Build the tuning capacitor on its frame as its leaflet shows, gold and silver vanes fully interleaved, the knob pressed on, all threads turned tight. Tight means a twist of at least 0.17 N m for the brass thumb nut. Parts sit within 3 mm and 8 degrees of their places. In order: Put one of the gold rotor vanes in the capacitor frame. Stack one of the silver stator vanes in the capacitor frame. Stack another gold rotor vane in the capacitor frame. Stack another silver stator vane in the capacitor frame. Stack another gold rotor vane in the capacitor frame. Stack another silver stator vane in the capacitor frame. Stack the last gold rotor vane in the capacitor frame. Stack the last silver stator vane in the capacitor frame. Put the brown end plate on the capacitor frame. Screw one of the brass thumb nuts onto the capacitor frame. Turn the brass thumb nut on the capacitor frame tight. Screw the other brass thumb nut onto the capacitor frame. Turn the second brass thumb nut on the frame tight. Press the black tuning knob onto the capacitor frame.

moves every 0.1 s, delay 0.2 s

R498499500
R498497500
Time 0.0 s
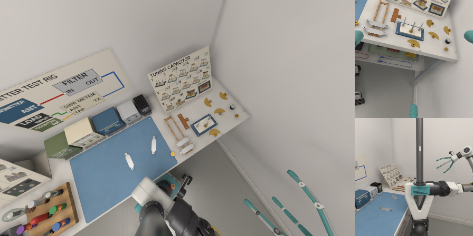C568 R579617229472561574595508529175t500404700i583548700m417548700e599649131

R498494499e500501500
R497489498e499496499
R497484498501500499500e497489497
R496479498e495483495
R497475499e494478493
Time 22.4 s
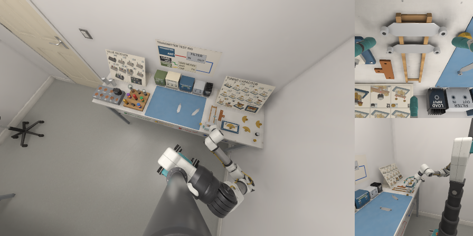C568 R577758338515581556427471562139t500424700i566538700m434538700e609722221

R498513499
R499508500
hold
hold
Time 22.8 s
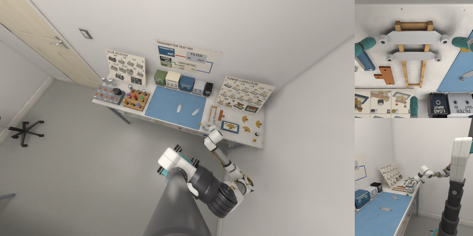C568 R577764337515582555428471563139t500424700i566538700m434538700e608723220

hold
Rt500502500i498499500m502499500
Rt500508500i493496500m507496500
Rt500512500i490495500m510494500
Rt500501500i498499500m502499500
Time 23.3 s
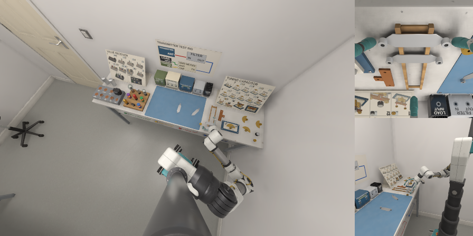C568 R577764338515582555428471563132t500428700i563536700m437536700e608723220

R498497500t500502501i496496501m503498501
R498489500
R500477500t500506500i494495500m505497500
R506462501t500506500i495495500
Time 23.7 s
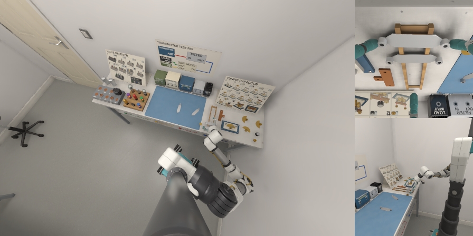C568 R577763338515582555428471563124t500430700i560535700m443533700e608723220

R514451502
R528450505i495494500
R541457507
R554473509
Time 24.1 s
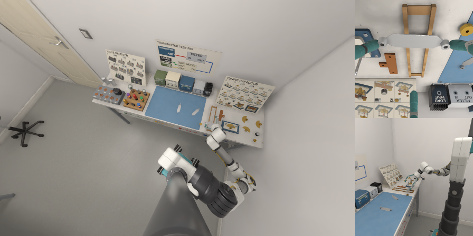C568 R582749338516582555428471563121t500432700i560536699m446531700e613718223

R561488510
R565497510
R565500510501501500500i496493501
R563501510
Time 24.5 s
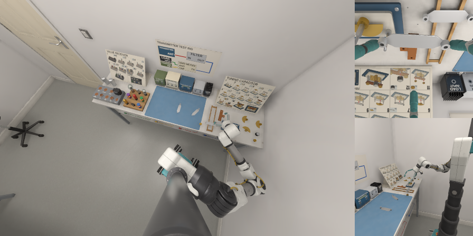C568 R603742342515582555428471563121t500432700i559536699m446531700e621709220

R557503509
R542507507
R525509504
R510507502
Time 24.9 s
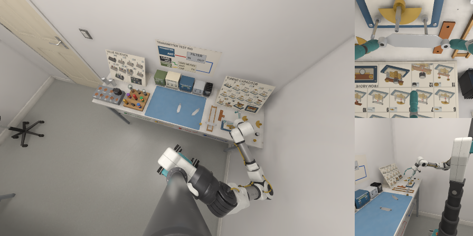C568 R624744346515582555428471563121t500432700i561535699m446531700e624704217

hold
hold
R498499500500500499500
hold
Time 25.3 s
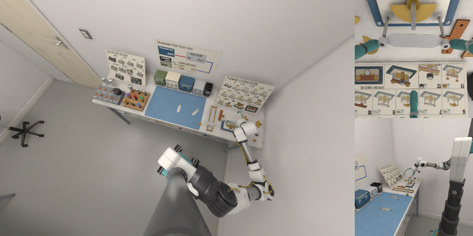C568 R627746346516582556428471563121t500432700i561535699m446531700e624704217

hold
R498500500500497500500
R498502500499495500500
R499504499
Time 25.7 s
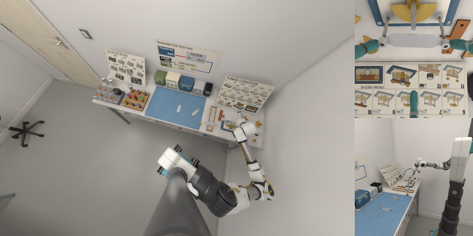C568 R627746346516582556427471562121t500432700i561535699m446531700e624704217

R499506500
R498510500500499500500
R498513500
R498517499
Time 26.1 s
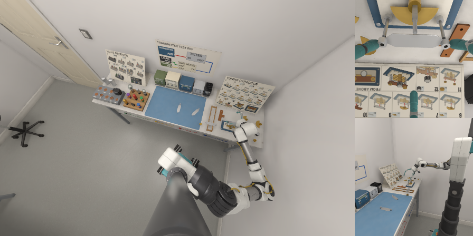C568 R627749346513582556425472560121t500431700i560535699m446531700e624704216

R498519500
R498520500
R499519500
R499516500
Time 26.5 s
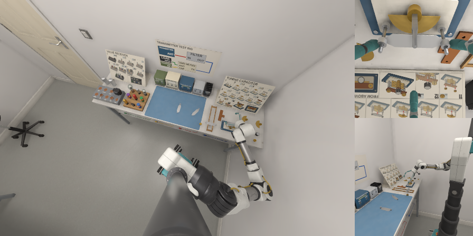C568 R627756346513582556425472560121t500431700i560535699m446531700e623706216

R498512499
R498506500
hold
hold
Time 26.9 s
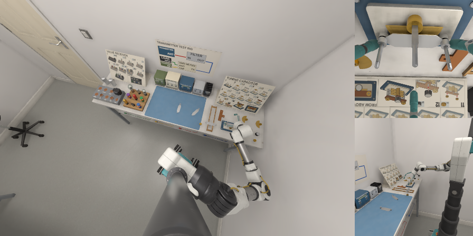C568 R627761346513582556425471560121t500431700i560535699m446531700e621708215

hold
Rt500502500i497497500
R499500500t500499500i500500501
R499499500i501500500m499501500
Rt500499500i502500500m498501500
R498497499t500498500i502501500m497502500
R498495499t500497500i502501500m497502500
R498489499t500492500i507504500m489506500
R499481499i506503500m488507500
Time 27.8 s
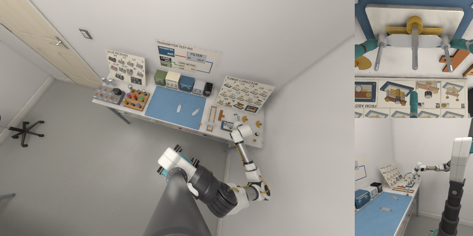C568 R627761346513582556425471560127t500429700i563537700m444532700e621708215

R498470497i503502500
R497461495
R497458493
R497461493
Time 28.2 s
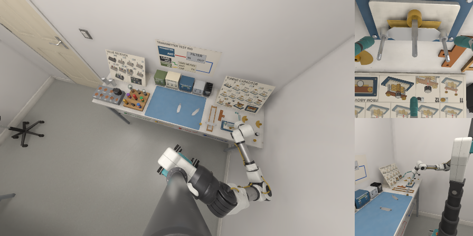C568 R626754346513582556425471560145t500421700i568540700m432539700e623704215

R497474495
hold
hold
hold
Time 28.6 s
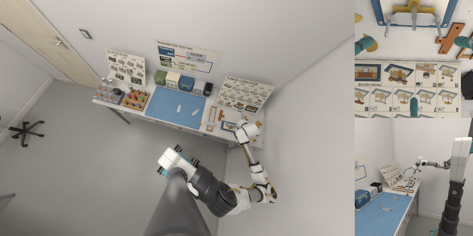C568 R626742344513582556425472560145t500421700i568540700m432539700e626701214

R507495502t500503500i498498500m501499500
R516493505t500508500i493496500m506496500
R531493510500498500500t500512500i490494500m509495500
R543496514500495500500t500512500i490494500m509495500
